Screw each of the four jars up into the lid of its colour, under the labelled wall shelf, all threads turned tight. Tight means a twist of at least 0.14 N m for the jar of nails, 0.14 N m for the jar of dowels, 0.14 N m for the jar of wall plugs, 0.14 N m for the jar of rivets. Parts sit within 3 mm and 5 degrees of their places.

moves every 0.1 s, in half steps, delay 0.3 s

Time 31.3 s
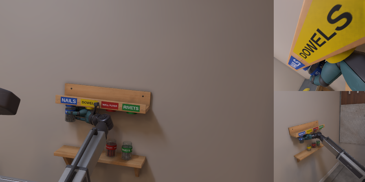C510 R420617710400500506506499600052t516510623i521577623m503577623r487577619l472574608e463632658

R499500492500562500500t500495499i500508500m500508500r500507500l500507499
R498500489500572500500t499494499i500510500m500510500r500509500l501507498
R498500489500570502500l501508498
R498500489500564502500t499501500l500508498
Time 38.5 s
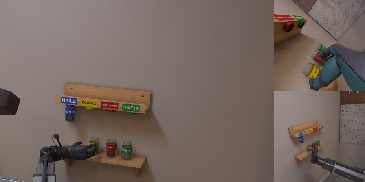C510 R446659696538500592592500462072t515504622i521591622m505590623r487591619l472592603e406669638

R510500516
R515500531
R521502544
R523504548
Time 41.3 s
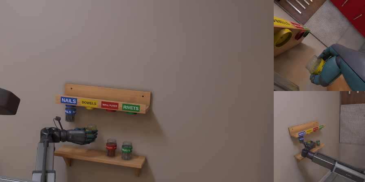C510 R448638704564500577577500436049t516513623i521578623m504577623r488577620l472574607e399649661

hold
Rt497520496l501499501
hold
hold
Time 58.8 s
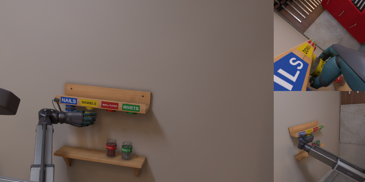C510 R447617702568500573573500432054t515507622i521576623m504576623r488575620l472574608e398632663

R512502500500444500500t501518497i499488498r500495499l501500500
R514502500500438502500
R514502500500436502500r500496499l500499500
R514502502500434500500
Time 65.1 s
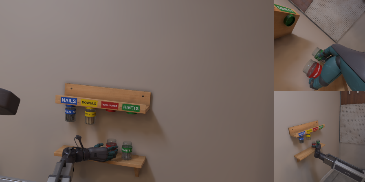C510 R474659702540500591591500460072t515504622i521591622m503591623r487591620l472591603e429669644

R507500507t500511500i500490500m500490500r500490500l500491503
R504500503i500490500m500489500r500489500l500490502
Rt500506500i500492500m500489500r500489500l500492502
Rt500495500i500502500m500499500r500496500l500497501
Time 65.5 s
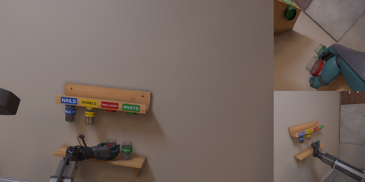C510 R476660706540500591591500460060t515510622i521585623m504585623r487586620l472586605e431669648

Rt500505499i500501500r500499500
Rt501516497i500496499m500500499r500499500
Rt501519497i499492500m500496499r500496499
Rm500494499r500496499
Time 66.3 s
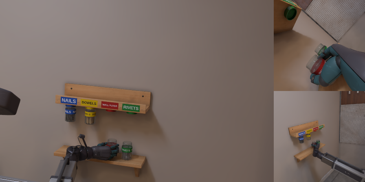C510 R476660707540500591591500460050t517514622i521580623m504579623r487578620l472578607e431669648

R497458491500510500500
R495440483500518500500t499520496l501500500
R491432478500526500500
R490432476500530500500
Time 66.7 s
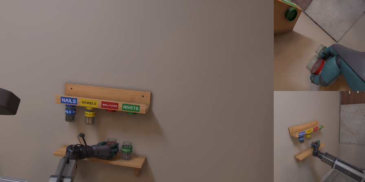C510 R476656706543500590590500457049t516513622i521578623m504578623r487578619l472575608e429665649

R489440478500528500500
R491446480502524500500
R496458485502520500500
R498466489500516498500
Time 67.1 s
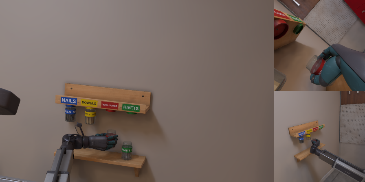C510 R474642701559501581581500441049t516513622i521578623m504577623r487578619l473575608e423653654

R499480494500510498500
hold
R502498500
hold
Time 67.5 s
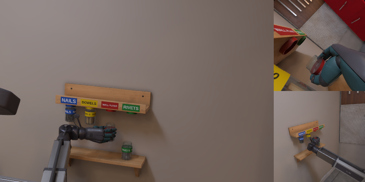C510 R473634697569500572572500431049t516513622i521578623m504577623r487578619l473575608e421646657

hold
R502484502
R501468504498500500500
R503456505496500497500
R504452503t498520496m501492499r501497500l499500500
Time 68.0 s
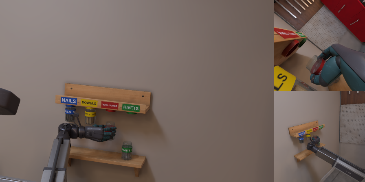C510 R473632697570500572572500430049t516513622i521578623m504577623r487578619l473575608e420645658

R502456502
R502462500
R502472500
R502480500
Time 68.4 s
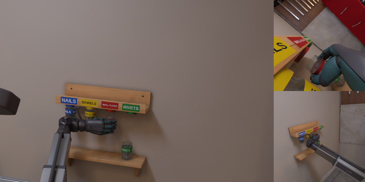C510 R473622698570500572572498430049t516513622i521578623m504578623r488578620l472576608e420637659

R502488502
R502492500
R502494500
R502496500
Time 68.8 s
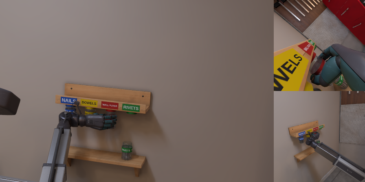C510 R473618698570500572572498430049t515513622i521578623m504578623r488578620l472576608e420633659

R504498503
R504498503500498500500
R506498501500486500500
R506498499500472498500t501520496l501499500
R510500500500458498500
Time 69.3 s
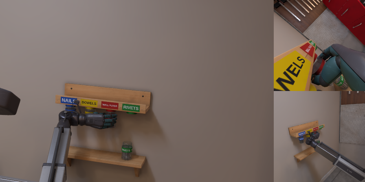C510 R473617698570500572572498430049t515513622i521578623m504578623r488578620l472576608e420632659

R512500498500448500500
R512500500498440500500
R514500500498438500500
R514502502500436500500
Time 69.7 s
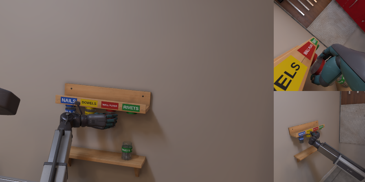C510 R473617698551500586586498449049t515513622i521578623m504578623r488578620l472576607e427633644

R514502502500436500500
R512504504500438500500
R511504506500442500500
R511502506500442500500
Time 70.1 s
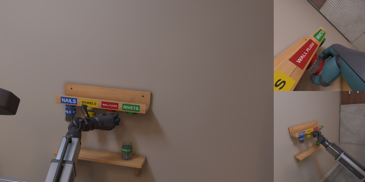C510 R474617698507501600600498493049t515513622i522578623m504577623r488578620l473576607e443634627

R511504506500442500500
R511504508500442500500
R511504510498440500500
R511504510498436500500
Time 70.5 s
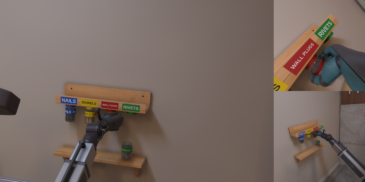C510 R474617698464500593593498536049t516513623i522578623m505577623r488578620l473576607e462635622

R509504509500434500500
R506504511500434500500
R506504511500438500500
R505504509500446500500t500521495i499490499l500498500
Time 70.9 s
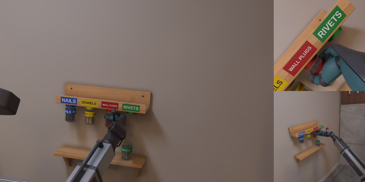C510 R474617698427500569569498573049t516513623i522577623m505577623r488578620l473576607e484634626

R505504509498456500500
R505504507498470500500
hold
hold
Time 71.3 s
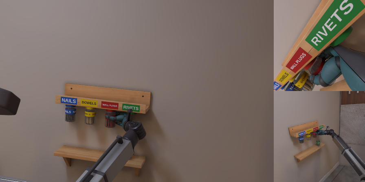C510 R474617699406500533533497594049t517513623i522578623m505577623r488577620l473575607e501632639

R504502501498498500500t500516497i499493499m500494498
R504500501498496500500t500505500i500497500m500498500r500499500l500499500
Rt500499500i501500500m500501500r500501500l500501500
R504500501498502500500i500501500
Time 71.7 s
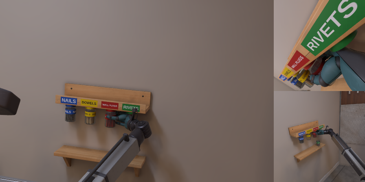C510 R474617699403500525525497597049t517513623i522577623m505577623r488578620l473575607e503632641

R504504499496518501500t500500499m500501500r500501500l500501500
R505506497495536503500t500500499i500501500m500501500r500501500l500502500
R501506494496554501500t500498500i500503500m500503500r500503500l500503499
R497506493496568499500t499495500i500507500m500508500r500508500l500507499
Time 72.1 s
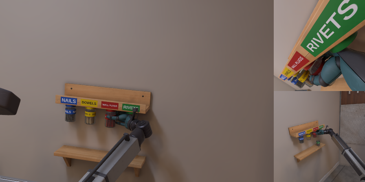C510 R474617699403500526526498597053t516511623i522579623m505579624r488579620l473576607e502632639

R493504493498576500500t498494500i500508500m500509500r500509500l500509498
R491502491500578500500t498495499l500510497
R491500491502570500500t499500499m500503499
R491498494502562500500t500503500i499501500l499503499
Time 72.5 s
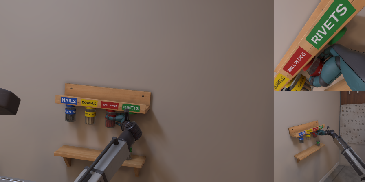C510 R475618699423501564564501577062t516506623i522584623m504584624r488584620l473581607e482633625

R490500498500560500500
R490500500500558500500t500502500
R490500500500560502500
R492500501500564502500
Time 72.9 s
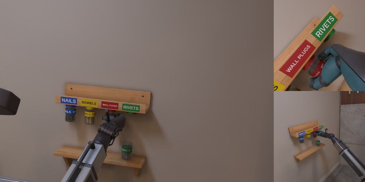C510 R475618698463501593593500537068t515505622i521588623m504588623r488588620l472589604e458635621

R489500502500574500500
R489500504500580500500
R489498504502580500500
R489498506502576500500t500502500i500498500m500497500r500498500l500501500
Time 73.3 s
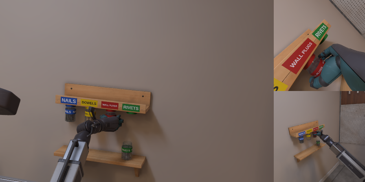C510 R474618697507501600600501493066t515507622i521588623m504588623r488588620l472589604e438634631

R491500507500560500500t500505500i500495500m500494500r500495500l500498501
R495500507500544500500t500509500i500492500m500491500r500492500l500495502
R499502504500524500500t500510500i500490500m500490500r500490500l500492502
Rt500497500i500489500m500489500r500489500l501490502
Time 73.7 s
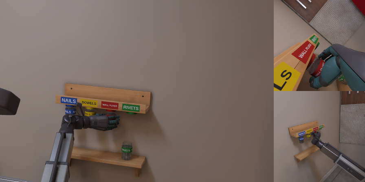C510 R473618697558500582582500442064t515508622i521587623m504587623r488588620l472590604e422633652

Rt500498500i500496500m499496500r500495500
R504500501500496502500t500507499i500499500m500501500r500499500l500496501
R504500501500478502500t501518498i500497500m500501499r500499499
R508502499500458500500t501522496i500494499m500499499
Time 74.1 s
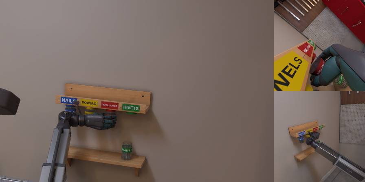C510 R473618697569500572572500431053t515509622i521577623m504577623r488578620l473580607e420633658

R515502496500438500500t501518497i500492499m500495499
R519502497500426502500t501520496i500488499m500491499r500497500l500496500
R518502499500418502500
R518502501500416500500t500520496m500493499
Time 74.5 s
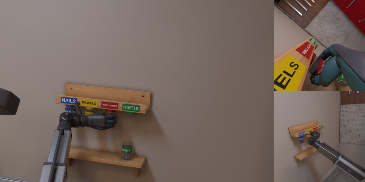C510 R473618697552500585585500448050t516514622i521579623m504579623r488580619l472578607e427633644

R516502502500428500500i499490499
R514502504500438500500l500499501
R514500504500442502500
R513500506500442502500
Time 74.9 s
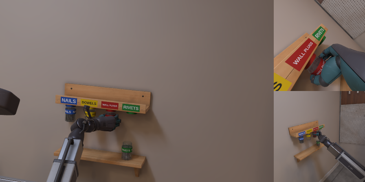C510 R474618698496501600600500504050t516512623i521577623m504578623r488579619l472576607e448635625

R513502508500442500500
R513502508500440500500
R512502512500432500500
R510500514500418500500
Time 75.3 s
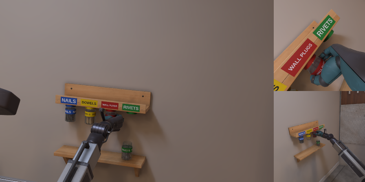C510 R474618698455501589589501545050t516512623i521577623m504577623r488579620l472576608e467634622

R510500516500414500500
R508498515500416500500
R506498513500428500500
R506500511500444500500t499518496i500492499m500495499
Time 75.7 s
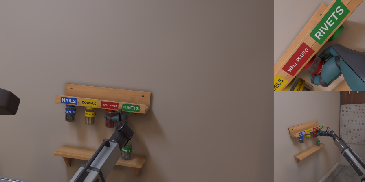C510 R474618699416500554554501584050t516512623i521577623m504577623r488578620l472576608e494633632

R505500507500466500500t500508499i500497500m500498500r500499500l501500500
R503500505500484500500t501500500i501500500m501500500r500501500l500501500
Rt500499500i500501500m500501500
R504500503500500500500r500501500l500501500
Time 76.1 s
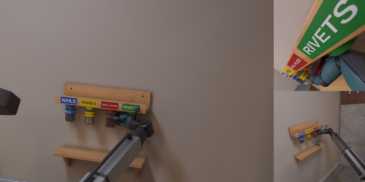C510 R474617699400500510510500600050t515512623i521577623m504577623r488578620l472576608e509631648

R504500499500516500500t500499500i500501500m500501500r500501500l500502500
R503500494500536500500t500498500i500502500m500502500r500503500l500503500
R499502492500556500500t500496499i500507500m500507500r500507500l500507499
R495502491500572500500t500494499i500509500m500509500r500508500l501508498
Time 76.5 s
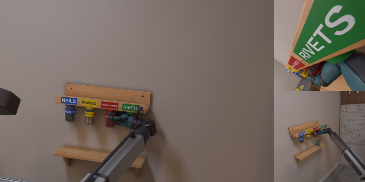C510 R474617699400500508508500600054t515509623i521578623m504579623r487579620l472577607e509631647

R494502489500582502500t500497499l500508498
R492500487500588502500t500501500r500503500l500506498
R492500489500580500500
R493498491500568500500t500502500
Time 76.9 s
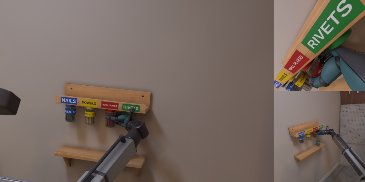C510 R475618699413501550550500587066t515505622i521586623m504586623r487587620l473584606e489633629

R493498495500560500500
R490500496500558500500
R490498498500558500500
R492498499502558500500
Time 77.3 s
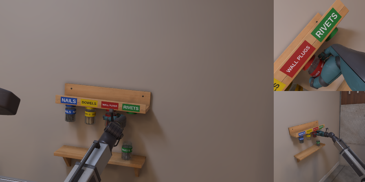C510 R475618698452501588588501548067t515506622i521588623m504588623r487588620l472589604e464634621

R492500501500564500500
R489500502500576500500
R487496504502584500500
R487496504502586500500
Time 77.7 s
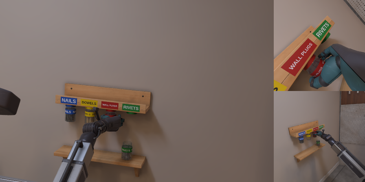C510 R474618697492501600600500508066t515507622i521588623m504588623r487588620l472589604e444634626

R489498506502578500500t500504500i500497500m500497500r500498500l500497501
R491500507502562500500t500507500i500493500m500493500r500494500l500494502
R493500505502542500500t500510500i500491500m500490500r500491500l500491502
R497500504500522500500i500490500m500489500r500489500l500490502
